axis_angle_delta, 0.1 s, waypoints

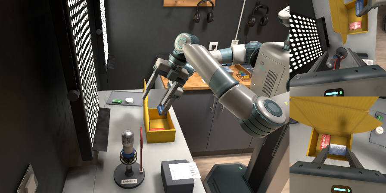R 658 -35 121, 42 0 -91, 0 -100 0, 69. L 738 172 313, 42 -5 -90, -91 -1 -42, 81. Base. Camera 853 892 754, -9 -86 -51, -100 10 1

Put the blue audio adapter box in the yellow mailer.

right position: 0.0 0.0 0.0; rotation: -0.79 0.05 -0.61 0.2; gripper: 6.6
left position: 0.0 0.0 0.0; rotation: 0.21 0.97 0.11 0.1
base: 0.0 0.1 0.0
